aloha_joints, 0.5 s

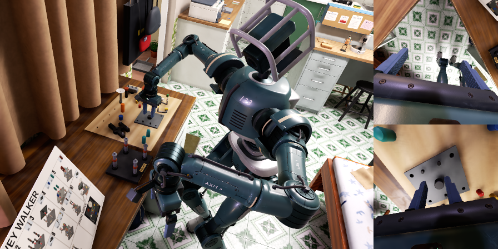R joints 59 90 -85 118 77 -67 -10, 315 -414 63, 0 0 -100, 66 -76 0, 36. L joints 106 53 -95 89 99 -98 36, 496 310 292, 0 0 -100, 0 -100 0, 110. Torso joints 374. Base. Camera 672 685 930, -37 -69 -62, -92 37 15
[1.850, 0.933, -1.652, 1.549, 1.736, -1.717, 0.622, 1.00, 1.030, 1.569, -1.478, 2.063, 1.346, -1.177, -0.177, 0.33, 0.374, 0.000, 0.000, 0.000]

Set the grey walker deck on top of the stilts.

[1.850, 0.933, -1.653, 1.549, 1.735, -1.717, 0.623, 1.00, 1.005, 1.616, -1.496, 2.054, 1.349, -1.125, -0.242, 0.33, 0.374, 0.000, 0.000, 0.000]
